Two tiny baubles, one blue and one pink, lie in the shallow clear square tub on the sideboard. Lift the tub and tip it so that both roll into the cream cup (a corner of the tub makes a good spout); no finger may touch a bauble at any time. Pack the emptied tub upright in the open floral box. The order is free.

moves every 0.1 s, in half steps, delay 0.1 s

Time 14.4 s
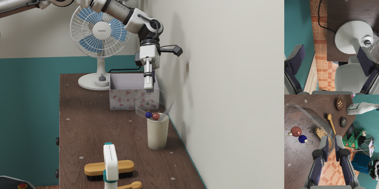C521 R504629595498561421474423441012e431562640 L476619800500600500515500401096e401540788

R498494530472500504500
R499494528475500502500
R499496526477500502500
R499494526477500502500
R499496526475500502500
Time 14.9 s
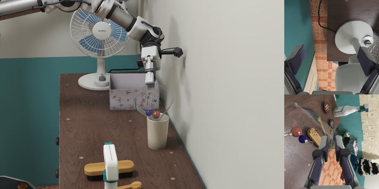C521 R505628603497539408476411462012e435570651 L476619800500600500516500401096e401540788

R499496526477502502500
R499498526477500502500
R501498525477500502500
R498500524477500502500
R498502524478500504500
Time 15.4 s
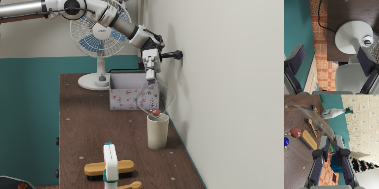C521 R505628609496523403477405479012e437577657 L476619800500600500516500401096e401540788

R499500520480500503500
R497500516485500501500
hold
hold
hold
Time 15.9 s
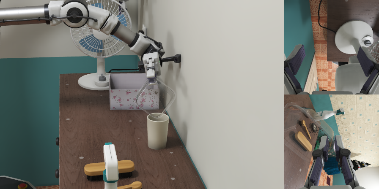C521 R506628613496511401479403490012e438585661 L476619800500600500515500401096e401540788

hold
hold
hold
R496498499498500501500
hold
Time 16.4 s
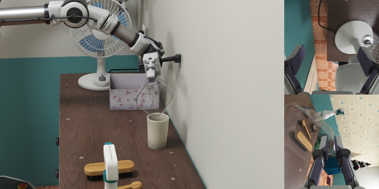C521 R506628613496510401479403491012e438585661 L476619800500600500516500401096e401540788

hold
hold
R492492513508502497500
R489488529517502494500
R483484548526504491500
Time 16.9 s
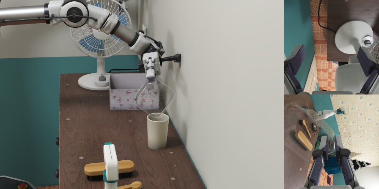C521 R505628615495515401477404486012e437582662 L476619800500600500516500401096e401540788

R479484561533506490500
R479484567536508489500
R480488569540508488500
R481494571540506488500
R480498569540506488500
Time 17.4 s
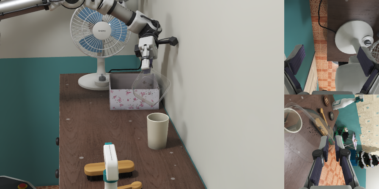C521 R501625630494541409468413463012e434570667 L476619800500600500516500401096e401540788

R479498571538506488500
R479498571540508488500
R480500569539508490500
R480502569541508490500
R482506568540506488500
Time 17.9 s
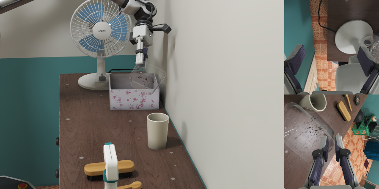C521 R497625648495569427458433439012e428557672 L476619800500600500516500401096e401540788

R481508571540506488500
R481512571538506488500
R481514571540506488500
R482518570540506488500
R482522570540506488500
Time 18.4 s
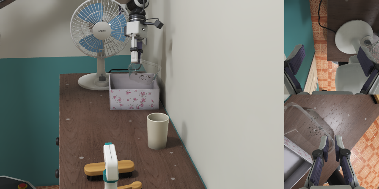C521 R492629667501590457448464423012e421545676 L476619800500600500516500401096e401540788

R482526570540506488500
R482530570540506488500
R481534571541506490500
R482536570541506490500
R483538572540506488500
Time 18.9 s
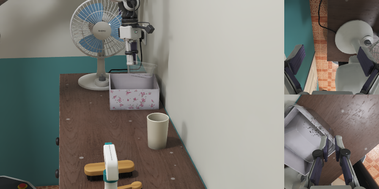C521 R488636683508599485442492419012e418541678 L476619800500600500516500401096e401540788

R481542572540506488500
R481544572540506488500
R484544567538504488500
R485538554533504490500
R488530538525504493500
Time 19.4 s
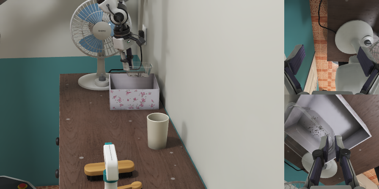C521 R484648703518597518438526426012e417541682 L476619800500600500516500401096e401540788

R494516519515502495500
hold
hold
hold
R497524497502498499500
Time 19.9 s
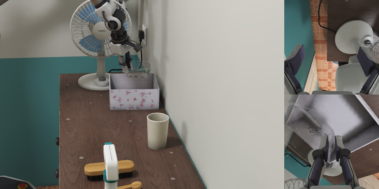C521 R484650705521595524438532428012e417542682 L476619800500600500515500401096e401540788

R499550496504498499500
R501578496
R501588496504500499500
R497588497
R497572497
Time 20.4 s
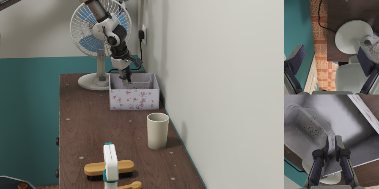C521 R484667704520594527439533428012e423551681 L476620800500600500516500401096e401540788

R495550498
R497528499
R497512499
hold
hold
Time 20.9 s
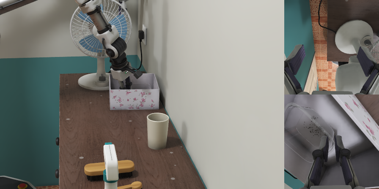C521 R484676704522594527439534428012e428560681 L475619800500600500516500401096e401540788

hold
R496502499501500502522
hold
hold
hold
hold
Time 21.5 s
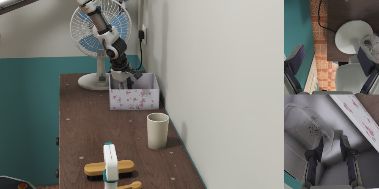C521 R484676704521594527439534429034e428560681 L476620800500600500515500401096e401540788

hold
hold
hold
R494486496
R491466493
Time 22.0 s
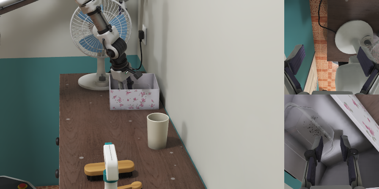C521 R484676704521594527439534428034e428560681 L476619800500600500515500401096e401540788

R490438489
R488412489
R490394491
R492390496
R495402498
